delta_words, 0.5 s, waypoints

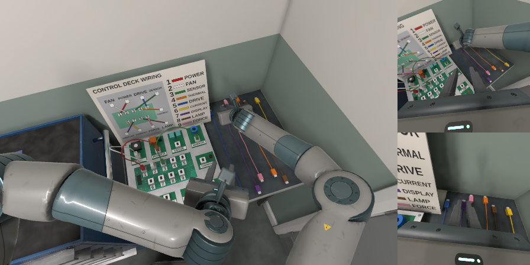R 79 756 554, -20 66 72, 96 0 27, 15. L 38 546 193, 17 69 70, 97 0 -23, 37. Base. Camera 805, -4 87 49, 100 5 0

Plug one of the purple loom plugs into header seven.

R right 26 up 93 near 84 tipnear 10 cw 3 tipright 3 close 14 L right 0 B500500500
